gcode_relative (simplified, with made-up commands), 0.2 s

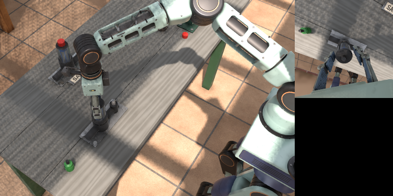R 581 255 948, -1 0 -100, 63 -77 -1, 64. Base. Camera 124 688 1882, 29 -49 -82, -83 -55 4

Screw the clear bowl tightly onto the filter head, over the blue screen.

G91 G1 X0.1 Y-0.6 Z0.2 A-0.1 B-0.1 C0.6 S44.3
